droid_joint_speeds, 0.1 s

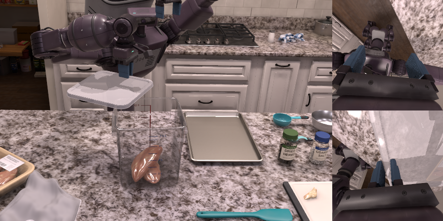R joints 146 104 -98 102 -67 107 10, 574 -438 290, -2 0 -100, 34 -94 -1, 16. L joints 158 40 -72 89 -44 104 -88, 452 -83 434, 0 0 -100, 0 -100 0, 94. Torso joints 139. Camera 1525 -1278 782, -59 67 -45, 73 68 3

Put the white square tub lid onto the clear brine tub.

[-0.23, -0.38, 0.03, -0.58, -0.05, -0.08, -0.96, 0.90, 0.00, 0.00, 0.00, 0.00, 0.00, 0.00, 0.00, 0.00, 0.000]
